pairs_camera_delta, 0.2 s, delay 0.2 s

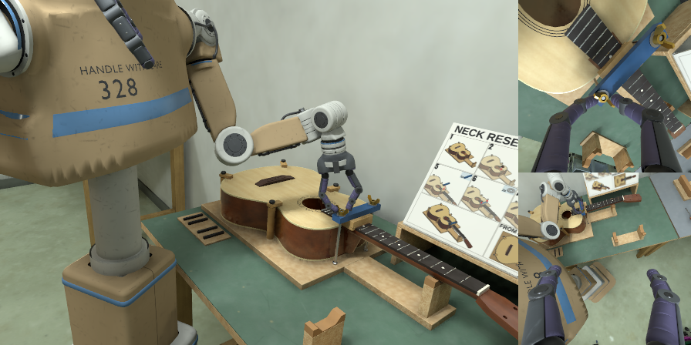R -152 -162 488, 44 69 57, 34 46 -82, 126, tips 0 -74 146, 0 74 147. L 212 87 998, 19 94 29, 97 -13 -20, 18, tips 0 18 146, 0 -17 147. Base. Camera 612, 4 -94 -35

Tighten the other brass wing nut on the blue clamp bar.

R: position x=+0 y=+0 z=+0 | L: position x=+0 y=-3 z=-1 rotation rx=-7.0 ry=-32.7 rz=-10.1 grip=+28 thumb thumb_x=+0 thumb_y=+14 thumb_z=+0 index index_x=+0 index_y=-14 index_z=+0 | base forward=+0 left=+0 turn_left=+0.0
